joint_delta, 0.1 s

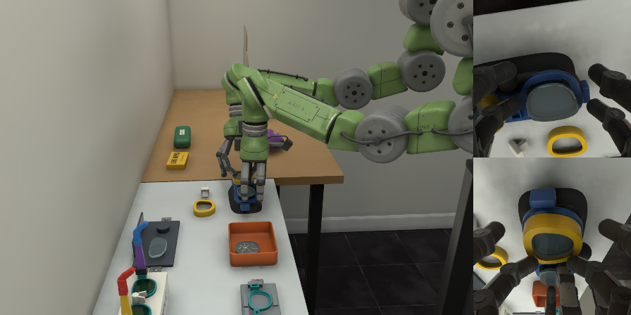R joints -3 -3 63 40 73 -131 -140, 513 -67 58, -11 42 -90, -96 -27 -1, 82, tips 18 -49 147, 18 49 147, -18 21 146, -18 -22 146. L joints -25 -16 74 47 46 -130 -14, 466 22 57, 2 0 -100, -8 100 0, 63, tips 18 39 147, 18 -39 147, -18 -38 146, -18 42 147. Torso joints 804. Base. Camera 308 971 568, 19 -89 -40, -98 -20 -2

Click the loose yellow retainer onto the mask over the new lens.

R497500492502490505496501t500500500i500500500m500501501r500501500 L500498522492515478512501t500500500i500500499m500500500r500500500 B500500500
